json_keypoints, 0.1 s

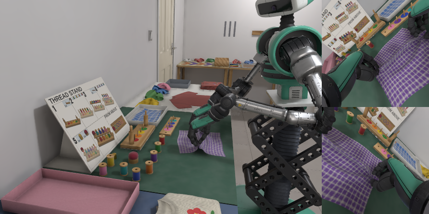R 399 129 15, -1 4 -100, 99 15 0, 18, tips 15 33 123, 21 63 125, 4 68 125, -12 61 122, -27 62 110. L 387 329 45, 0 -4 -100, -99 15 -1, 0, tips 16 -45 122, 21 -59 125, 4 -57 124, -12 -54 122, -28 -56 109. Base. Camera 331 1307 496, 21 -93 -30, -97 -22 1
{"right": {"points": [400.1, 124.2, 134.7, 380.6, 126.5, 14.8, 417.9, 132.1, 14.8], "thumb": [15.5, 32.8, 122.9], "index": [20.9, 63.1, 124.5], "middle": [4.2, 67.9, 125.0], "ring": [-12.4, 60.5, 122.0], "little": [-27.1, 62.4, 109.5]}, "left": {"points": [386.5, 333.4, 164.6, 377.0, 330.3, 44.6, 396.8, 327.3, 44.7], "thumb": [16.2, -44.9, 121.8], "index": [20.9, -58.9, 125.2], "middle": [4.2, -57.3, 124.3], "ring": [-12.1, -54.1, 121.8], "little": [-28.1, -55.9, 109.4]}, "base": [0.0, 0.0, 0.000]}

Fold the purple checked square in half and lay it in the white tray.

{"right": {"points": [398.3, 123.8, 131.4, 380.1, 126.4, 11.7, 412.3, 131.2, 11.3], "thumb": [15.5, 36.8, 121.9], "index": [20.9, 61.1, 123.5], "middle": [4.1, 62.9, 124.0], "ring": [-12.4, 60.3, 122.0], "little": [-27.0, 63.2, 109.6]}, "left": {"points": [386.7, 333.5, 164.8, 377.2, 330.3, 44.8, 397.0, 327.4, 45.0], "thumb": [17.0, -54.0, 117.9], "index": [20.4, -49.9, 122.2], "middle": [4.3, -54.9, 123.4], "ring": [-12.1, -54.0, 121.8], "little": [-28.0, -55.8, 109.5]}, "base": [0.0, -0.3, 0.000]}
